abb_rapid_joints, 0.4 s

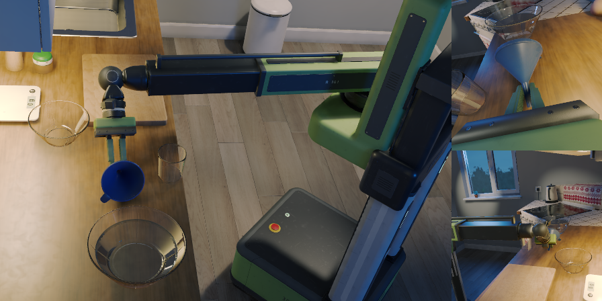R joints -50 303 49 -90 -92, 430 755 32, -58 49 -65, 62 78 3, 18. Torso joints 609. Camera -411 1696 1265, 36 -66 -66, -80 -58 14
MoveAbsJ [-50.0,302.8,49.4,-90.1,-92.0], vmax, fine, tool0;
g_MoveTo 17.5;
Set_torso [609.0];

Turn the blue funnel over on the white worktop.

MoveAbsJ [-50.4,305.1,47.8,-90.6,-90.9], vmax, fine, tool0;
g_MoveTo 14.7;
